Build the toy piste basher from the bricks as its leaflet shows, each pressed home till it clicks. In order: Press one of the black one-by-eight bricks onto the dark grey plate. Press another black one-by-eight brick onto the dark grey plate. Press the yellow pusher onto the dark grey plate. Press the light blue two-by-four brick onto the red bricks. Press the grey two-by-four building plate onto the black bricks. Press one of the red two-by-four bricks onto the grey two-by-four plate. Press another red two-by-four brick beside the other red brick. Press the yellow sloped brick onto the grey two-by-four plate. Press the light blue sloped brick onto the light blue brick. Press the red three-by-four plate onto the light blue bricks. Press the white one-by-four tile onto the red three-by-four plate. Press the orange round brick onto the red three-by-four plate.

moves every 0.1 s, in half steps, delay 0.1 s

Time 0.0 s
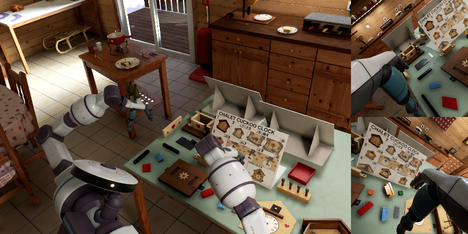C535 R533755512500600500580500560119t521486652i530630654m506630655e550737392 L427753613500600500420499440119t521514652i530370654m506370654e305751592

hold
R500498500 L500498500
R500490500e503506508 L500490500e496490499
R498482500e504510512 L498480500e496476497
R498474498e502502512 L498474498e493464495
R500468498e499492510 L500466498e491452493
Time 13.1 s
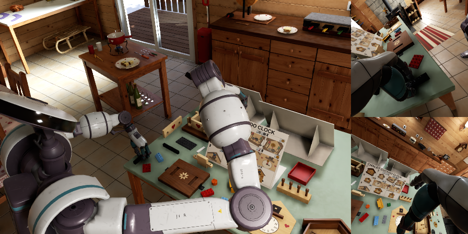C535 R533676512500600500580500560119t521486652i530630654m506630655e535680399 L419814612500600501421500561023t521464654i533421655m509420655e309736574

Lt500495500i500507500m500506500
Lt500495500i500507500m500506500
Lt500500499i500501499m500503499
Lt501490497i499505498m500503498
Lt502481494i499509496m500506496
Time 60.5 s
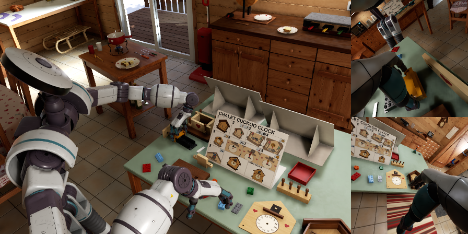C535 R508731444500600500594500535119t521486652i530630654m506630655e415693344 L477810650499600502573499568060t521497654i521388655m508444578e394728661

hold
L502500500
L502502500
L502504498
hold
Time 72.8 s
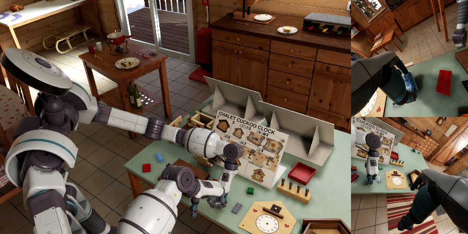C535 R512738450499600500596501528065t522497653i522610654m509555593e423700349 L529808517500600501536499593034t522476653i521399655m508444578e446749597

R537570566498528498500t500511500i501490491 L480446547498466500500
R539574567498530498500t500510499i502490486 L476446550498464500500
R541574567498530498500t500510494i502491485 L476448550498464500500
R539574567498530498500t501511487i501497492e567560576 L477448552498464500500
R539574567500530498500t502511481i501497495 L475450552498464502500
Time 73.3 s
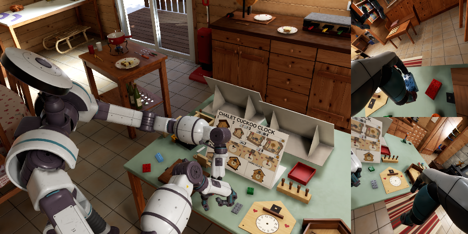C535 R523757467499600500600501502038t522515650i524593638m509555593e442718367 L524793530501600501505499600034t522476653i521399655m508444578e434750616

R539574567500530498500t502509486i501497498 L473452552498466502500
R539574567498530498500t501504493 L475450552498466500500
R539574567498530498500t500503498 L475450552498464500500
R539576567498530498500t500501501i500497499m500500499e543550595 L475450552498464500500
R539576567498530498500t500498500i499500500m500499500e539546598 L475450554500466500500
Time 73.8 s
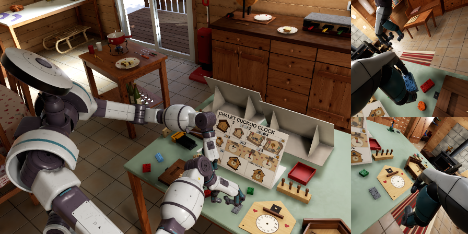C535 R533776485499600501597501474026t524526633i525590635m509555593e455733391 L517779544501600500472500596034t522476653i521399655m508444578e421748633

R541572565497528496500t500501500i500501501e533544598 L475452552500466502500
R537576564497528496500i500501501m500500501e526544599 L477452552500464502500
R534572560500528498500e521540596 L475450552500464500500
R531566552500526498500e516534589 L475448552498466500500
R524562541500520498500e510528573 L475450552498466500500
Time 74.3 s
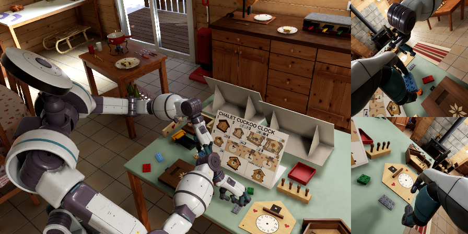C535 R543796502499600500587501450025t524527634i525589635m509554593e462743417 L510766558501600501442500581034t522476653i521399655m508444578e409742646

R516554530499516496500e504522556 L475452552500464500500
R511546519500512498500 L474450550500464500500
R505536507 L476450550500464500500
R502524500 L477452552500466500500
R500510500500500498500 L475450552500466502500
